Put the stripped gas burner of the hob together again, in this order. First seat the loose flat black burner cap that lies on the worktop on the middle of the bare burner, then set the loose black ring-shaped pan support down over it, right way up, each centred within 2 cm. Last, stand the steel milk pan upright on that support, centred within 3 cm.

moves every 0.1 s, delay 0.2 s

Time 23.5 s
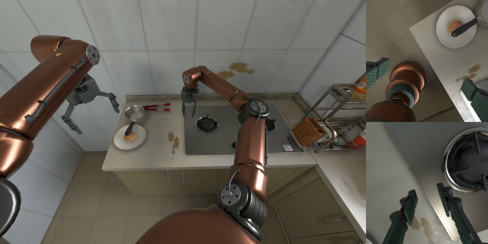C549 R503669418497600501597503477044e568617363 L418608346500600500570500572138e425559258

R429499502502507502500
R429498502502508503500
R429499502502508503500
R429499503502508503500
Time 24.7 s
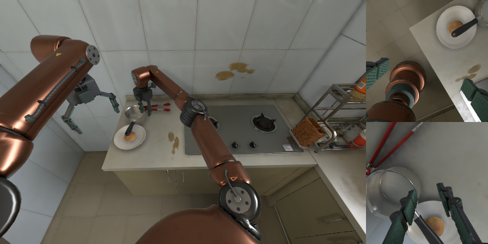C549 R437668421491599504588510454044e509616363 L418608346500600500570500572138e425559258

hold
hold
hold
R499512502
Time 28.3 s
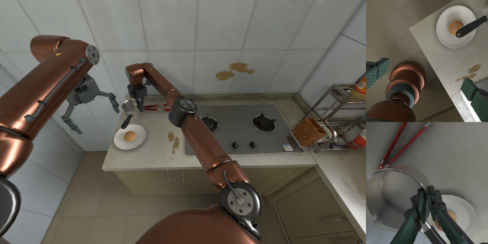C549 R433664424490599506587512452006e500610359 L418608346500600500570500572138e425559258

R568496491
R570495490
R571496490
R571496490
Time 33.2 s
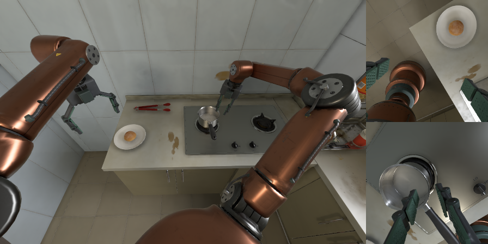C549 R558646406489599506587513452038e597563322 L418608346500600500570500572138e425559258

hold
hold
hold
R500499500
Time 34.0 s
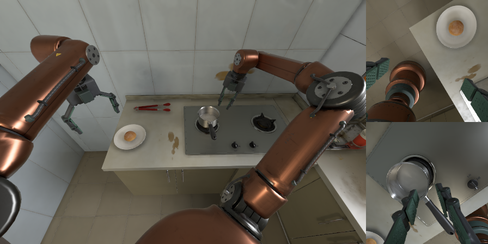C549 R559639405489599506587512452038e597561320 L418608346500600500570500572138e425559258

hold
hold
hold
hold
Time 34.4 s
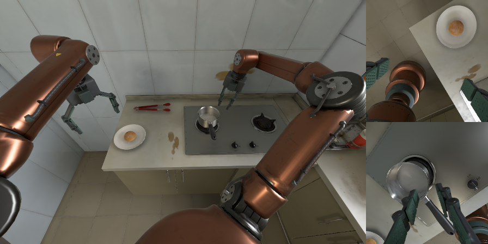C549 R559639405489599506587512452038e597561320 L418608346500600500570500572138e425559258

done
